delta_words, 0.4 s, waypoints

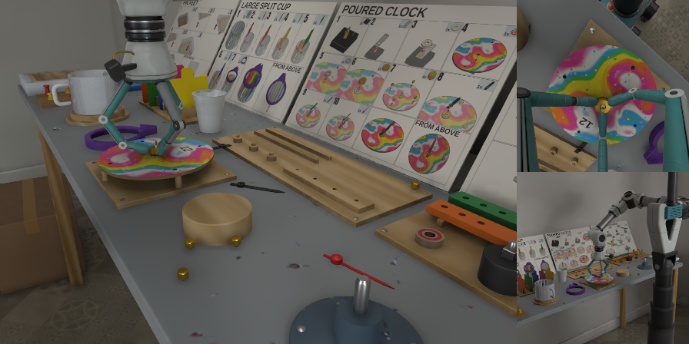R -170 268 662, 0 100 0, -64 0 77, 19, tips 0 -17 166, 14 8 166, -14 8 166. Camera 284, 0 39 92, 100 0 0

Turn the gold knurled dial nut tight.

R up 1 ccw 17 open 5t500497500i502501500m497501500
